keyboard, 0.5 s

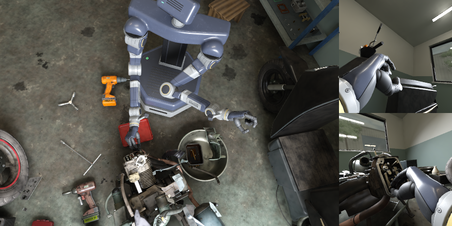R -40 1354 300, 39 43 -81, -55 -60 -58, 3, tips 16 38 124, 24 56 125, 6 57 124, -10 41 58, -22 40 52. L 511 964 315, 57 -4 -82, -40 86 -32, 12, tips 18 -28 106, 17 -66 108, 6 -43 74, -10 -40 66, -22 -39 60. Base. Camera 1641, 10 92 37, 99 -11 0

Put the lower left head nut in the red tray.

R> a1 k12 q13 j25 x3 thumb -1 4 -2 index -1 -2 -1 middle 0 -2 0 ring -1 2 -1 little 0 1 -1
